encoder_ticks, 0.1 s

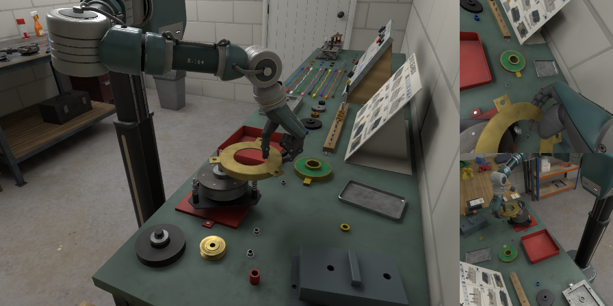R joints 82 60 -94 96 83 -59 5, 544 -241 160, -24 -14 -96, 81 52 -27, 27, tips 15 25 124, 24 66 125, 7 66 125, -10 43 56, -22 42 51. Torso joints 824. Base. Camera 713 -848 534, -37 78 -51, 91 42 -2
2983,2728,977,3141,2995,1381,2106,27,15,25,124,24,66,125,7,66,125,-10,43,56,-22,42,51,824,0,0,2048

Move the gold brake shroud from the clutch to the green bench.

2990,2649,974,3007,2948,1367,2277,12,18,55,113,22,51,120,5,51,119,-10,42,56,-21,42,51,824,0,0,2048
